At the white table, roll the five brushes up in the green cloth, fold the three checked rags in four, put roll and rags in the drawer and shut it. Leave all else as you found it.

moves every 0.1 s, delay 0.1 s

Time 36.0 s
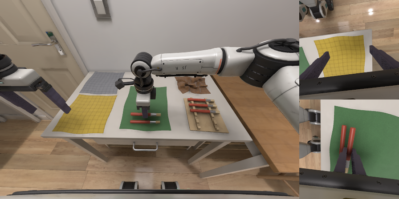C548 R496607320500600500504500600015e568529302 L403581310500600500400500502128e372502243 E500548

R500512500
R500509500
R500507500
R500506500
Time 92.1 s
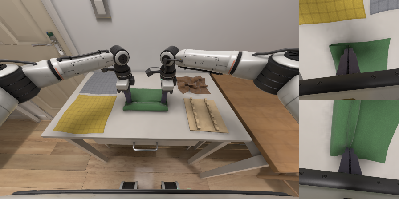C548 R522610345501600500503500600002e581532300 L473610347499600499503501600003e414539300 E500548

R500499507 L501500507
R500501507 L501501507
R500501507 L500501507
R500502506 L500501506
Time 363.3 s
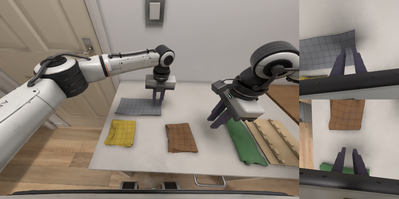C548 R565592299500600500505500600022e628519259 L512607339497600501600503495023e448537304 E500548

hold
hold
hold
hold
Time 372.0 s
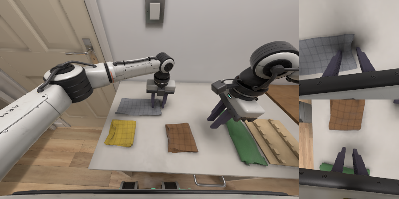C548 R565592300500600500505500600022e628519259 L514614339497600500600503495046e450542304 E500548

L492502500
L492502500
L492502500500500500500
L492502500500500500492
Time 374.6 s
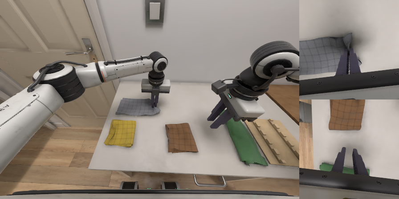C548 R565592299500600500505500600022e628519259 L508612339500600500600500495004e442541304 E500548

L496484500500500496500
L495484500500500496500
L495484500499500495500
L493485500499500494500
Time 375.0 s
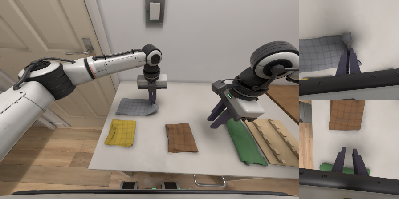C548 R565592300500600500505500600022e628519259 L506606339506600500600494495004e437540304 E500548

L490487500500500494500
L486489500500500493500
L484490500499500492500
L482491500499500492500
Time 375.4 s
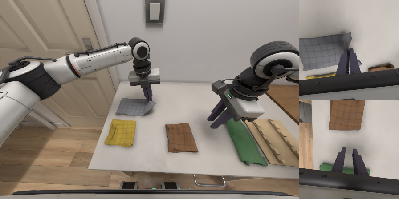C548 R565592300500600500505500600022e628519259 L500600340517598499598483496004e424540303 E500548

L482492500499500492500
L482492500499500492500e471501490
L483492501500500493500
L485493501500500493500
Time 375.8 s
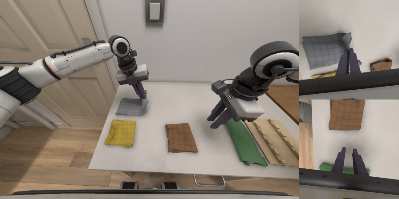C548 R565592300500600500505500600022e628519259 L493597340528596499596472496004e414541300 E500548

L488495500499500494500
L493496500
L497498500500500499500
hold
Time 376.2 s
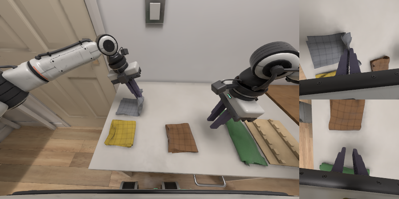C548 R565592299500600500505500600022e628519259 L489594340534594498594466496004e406542296 E500548

hold
hold
L499501500
L498501500500500499500
L494503500500500498500
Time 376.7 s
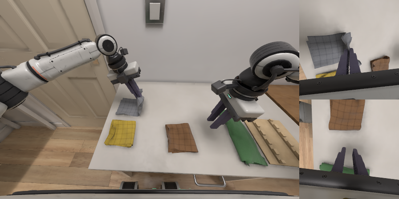C548 R565592299500600500505500600022e628519259 L489594340534594498594466496004e406542296 E500548

L490505500500501497500
L487506500500501496500
L485507500500500495500
L484508500500500495500
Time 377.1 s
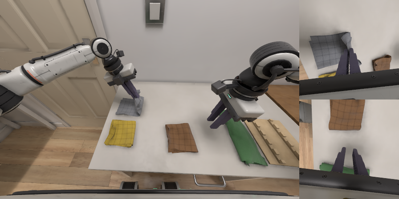C548 R565592300500600500505500600022e628519259 L484597340539592498592461495004e400545292 E500548

L483508501499500496500
L485509501499500496500
L486510500500500497500
L487512500500500498500
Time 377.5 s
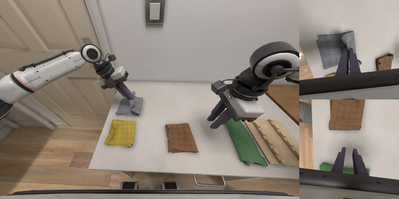C548 R565592300500600500505500600022e628519259 L478600340544590497589455495004e395548289 E500548

L489514500
L491514500500500499500
L491514500
L491512500
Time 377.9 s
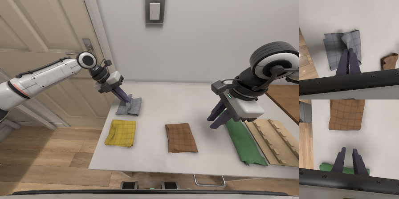C548 R565592299500600500505500600022e628519259 L473606340546588497588453495004e392551286 E500548

L493510500
L496506500
L498503500
L499501500500500499500
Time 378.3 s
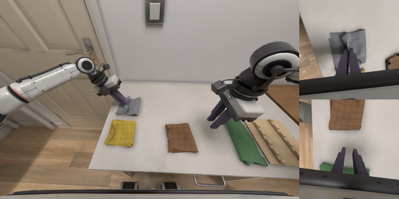C548 R565592299500600500505500600022e628519259 L470610340547588497588453495004e391553284 E500548

hold
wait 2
L500500500500500500520
hold
hold
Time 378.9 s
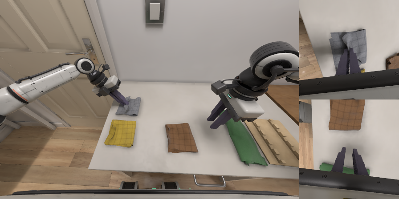C548 R565592300500600500505500600022e628519259 L469610340547588497588453495004e390553284 E500548

hold
hold
hold
hold
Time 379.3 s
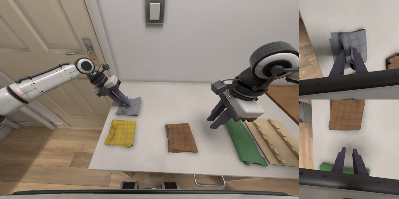C548 R565592300500600500505500600022e628519259 L469610341547588497588453495024e390553284 E500548

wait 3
L500500500500500502516
L500500500500500504500e502494504
L499501500500500508500e505491507
L499501500501500512500
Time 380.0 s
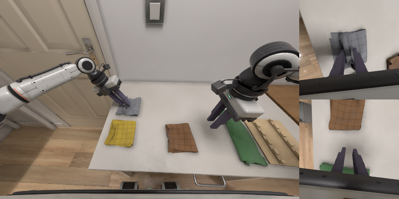C548 R565592299500600500505500600022e628519259 L469610340545589497589455495027e391552285 E500548

L499502499501500515500
L498503499501500516500
L497502500501500516500
L496502500500500515500
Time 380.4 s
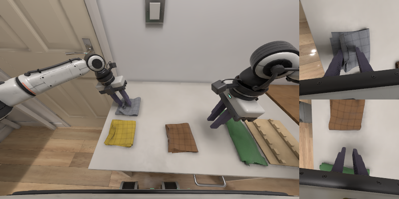C548 R565592300500600500505500600022e628519259 L469611340525597499597475495040e397548290 E500548

L494502500500500513500
L492502500501500511500
L490501499501500508500
L488501499500500505500
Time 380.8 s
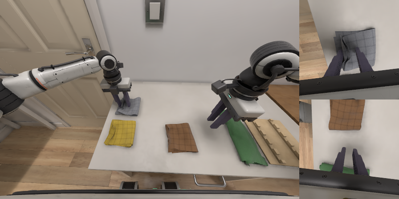C548 R565592299500600500505500600022e628519259 L466612340504600500600496495040e403544295 E500548

L486501500500500503500
L485500501
L486500500
L486500500
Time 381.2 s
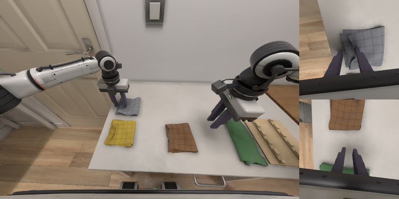C548 R565592299500600500505500600022e628519259 L460612340500600500600500495040e401544293 E500548

L486501500
L486500500e492497495
L487498500e493495496
L489495501
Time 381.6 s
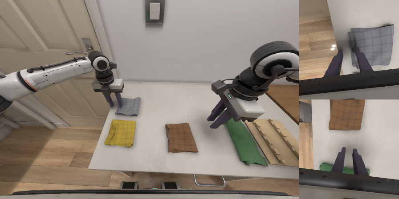C548 R565592300500600500505500600022e628519259 L453612340500600500600500495040e396543290 E500548

L492491501
L495486500
L497484500
L497486501
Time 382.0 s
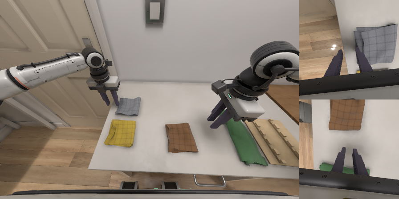C548 R565592299500600500505500600022e628519259 L450608341500600500600500495040e395541290 E500548

L498491501
L499495500
hold
hold
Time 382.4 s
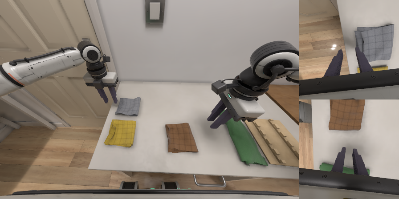C548 R565592300500600500505500600022e628519259 L449604341500600500600500495040e394540289 E500548

hold
L501500500500498500516
L504500500500496500500
L509499500500492500500
L514499499500486500500
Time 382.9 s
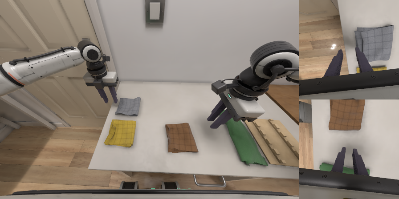C548 R565592300500600500505500600022e628519259 L450604341500600500600500498040e395540290 E500548

L517499499500483500500
L518499499499482500500
L519498500499481500500
L519498500500481500500
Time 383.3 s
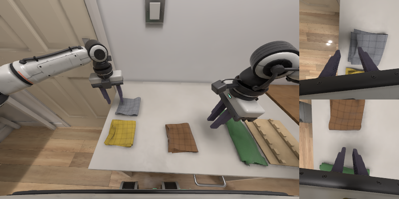C548 R565592300500600500505500600022e628519259 L457603340500600500598500522056e399540293 E500548

L519498499500482500500e512498507
L519499499500482500500e511496506
L518499499500481500500
L518499499500481500500
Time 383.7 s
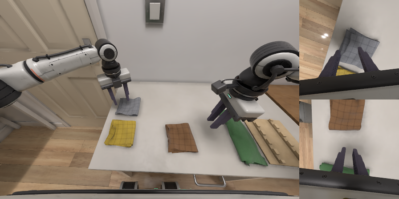C548 R565592300500600500505500600022e628519259 L465603340500600499588500548056e405540296 E500548

L519499500500482500500
L519500500500482500500
L518502499500481500500
L518503499500481500500
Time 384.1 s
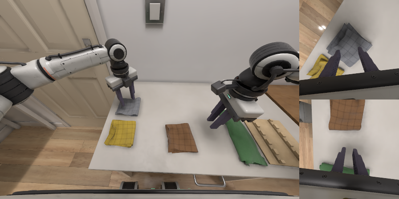C548 R565592299500600500505500600022e628519259 L474603340500600499570501571056e411540299 E500548

L518503500500481500500
L518503500501482500500
L518503499501482500500
L518503499500481499500
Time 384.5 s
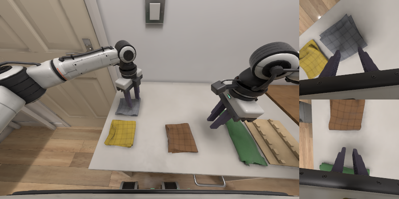C548 R565592299500600500505500600022e628519259 L482604339500600500547500588056e417541301 E500548

L518504499500481499500e513499504
L518504500500482500500e515499504
L515505500500485500500
L511509499500488500500
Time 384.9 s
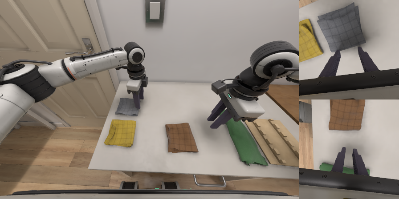C548 R565592299500600500505500600022e628519259 L490605339500600500520500598056e424541303 E500548

L506513499500492500500
L503515500500496500500
L501514500500498500500
L498512500500498500500
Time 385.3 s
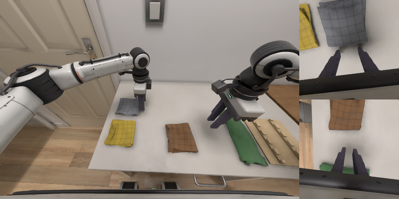C548 R565592300500600500505500600022e628519259 L493610339500600500507500600056e427544303 E500548

L493507501
L489503501
L486501500
L484500500
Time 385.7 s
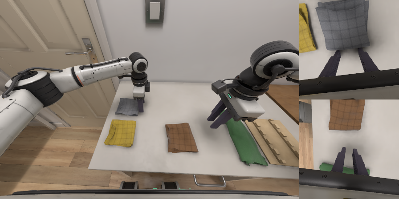C548 R565592300500600500505500600022e628519259 L490614339500600500505500600056e425546302 E500548

L483500501
L483500501
L483500501
L483500501
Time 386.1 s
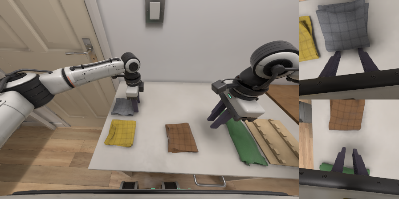C548 R565592299500600500505500600022e628519259 L483614339500600500505500600056e418546301 E500548

L483500500
L483500500
L485500501e489497496
L486500501e488496495
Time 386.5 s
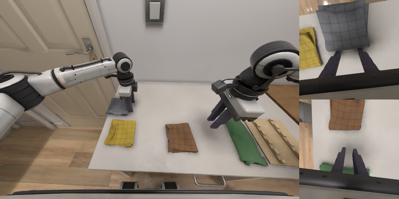C548 R565592300500600500505500600022e628519259 L476614339500600500505500600056e412546299 E500548

L490500501
L496500500
L499500500
hold
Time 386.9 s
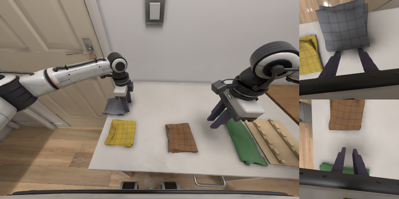C548 R565592300500600500505500600022e628519259 L471614340500600500505500600056e409545297 E500548

hold
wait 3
L499500500
L498500500
L497499500
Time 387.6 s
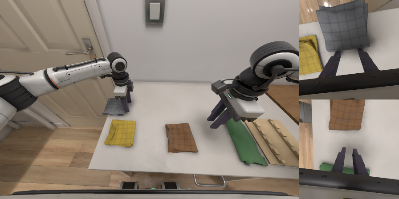C548 R565592299500600500505500600022e628519259 L471614340500600500505500600056e409545297 E500548

L497498499500499500500
L498493499501498500500
L500488500500496500500
L499484500500492500500
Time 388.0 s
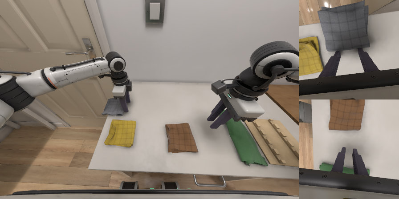C548 R565592299500600500505500600022e628519259 L470612340500600500504500600056e408545297 E500548

L496481500499488499500
L492484501498486497500
L489489501496485496500
L486495500495484494500
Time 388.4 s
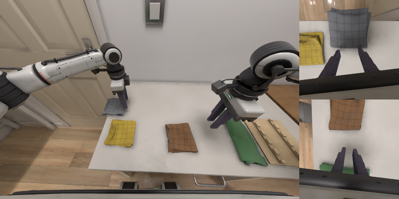C548 R565592300500600500505500600022e628519259 L468605340502600499487501599056e406542296 E500548

L485498500494484492500
L485499500494485492500
L485499501494485492500
L485499501494485492500
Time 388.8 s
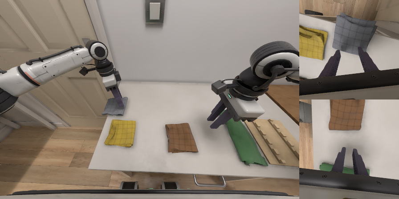C548 R565592300500600500505500600022e629519259 L462603340514599492465512593056e400544293 E500548

L484499501494485492500
L485499501494485492500e485502488
L485499500493485492500e485501487
L485499500493485492500
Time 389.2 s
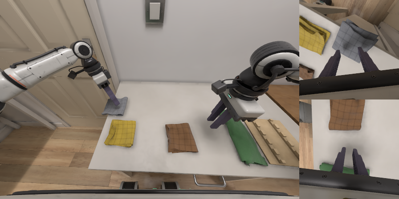C548 R565592300500600500505500600022e628519259 L454603341530595487445528579056e391546286 E500548

L485499501494485492500
L485499501494485492500
L485499501494485492500
L485499501494484492500
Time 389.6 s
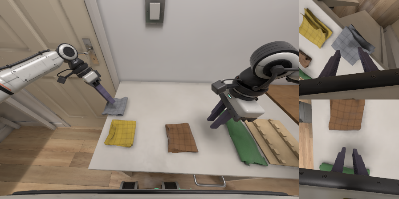C548 R565592300500600500505500600022e628519259 L448602341545589487433543561056e386548281 E500548

L485499500494485492500
L484499500494485492500
L485499501494485492500
L485499500494485491500
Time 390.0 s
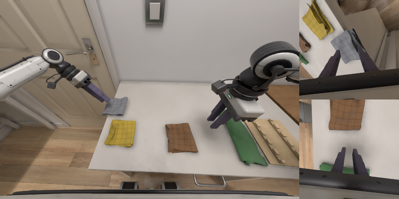C548 R565592300500600500505500600022e628519259 L442602341556582491427554542056e382549276 E500548

L486501500494486491500
L489506501493489489500
L492510501493491487500
L494514500493493485500
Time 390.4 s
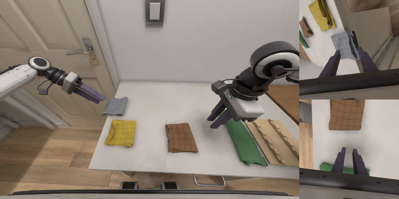C548 R565592300500600500505500600022e628519259 L435603342571570496431570519056e378553270 E500548

L495515500493495484500
L498516500493496485500
L501515500495496487500
L506511499497497490500e507512504
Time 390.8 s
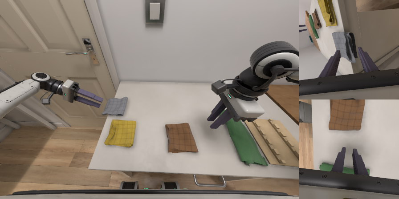C548 R565592299500600500505500600022e628519259 L434610342586552495449586505056e382561271 E500548

L511508499498499493500e506507503
L515505500499500496500
L516503500500500498500
L515501499500500499500
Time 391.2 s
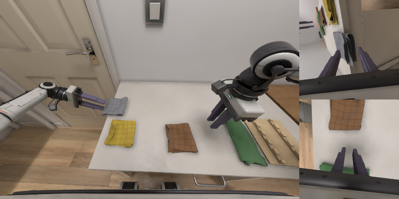C548 R565592300500600500505500600022e628519259 L438613341590543496457590502056e384563272 E500548

L513500499
L509500500
hold
L501500500
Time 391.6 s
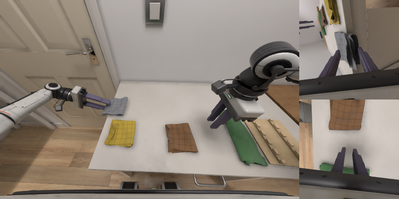C548 R565592300500600500505500600022e628519259 L443613341590542496458591502056e384564272 E500548

hold
hold
L500501500500500500514
L500503500
L501506500
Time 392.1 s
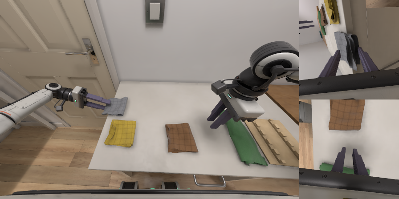C548 R565592300500600500505500600022e628519259 L444614341590542496458591502057e384564272 E500548

L502507500
L504505500
L506503500
L508501500
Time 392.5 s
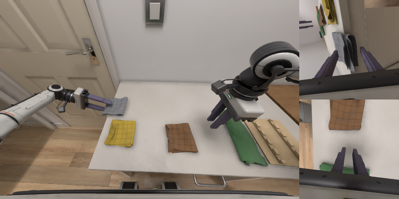C548 R565592300500600500505500600022e628519259 L445616341591542496458591502070e385566272 E500548

L508500500
L505497500
L502494499
L499491500
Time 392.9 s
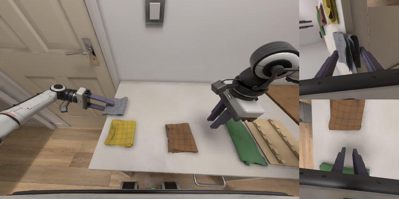C548 R565592299500600500505500600022e628519259 L448615341590542495458591502070e385566272 E500548

L497490500
L497490500
L497490500
L497490500
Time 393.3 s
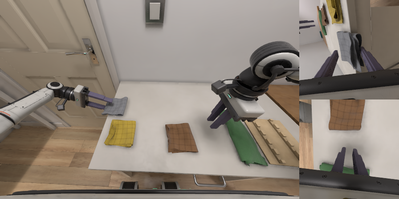C548 R565592300500600500505500600022e628519259 L447611341590542496458591502070e383564271 E500548

L497491500
L498493500
L499496501
hold
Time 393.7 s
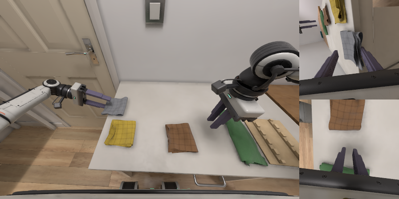C548 R565592300500600500505500600022e628519259 L446607341590542496458591502070e382563271 E500548

L500500500
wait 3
L501500500
L503499500
L504498500
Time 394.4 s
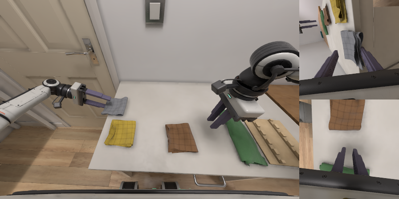C548 R565592300500600500505500600022e628519259 L446607341590542496458591502070e382563271 E500548

L505498500
L505498500
hold
L502499500e499497501
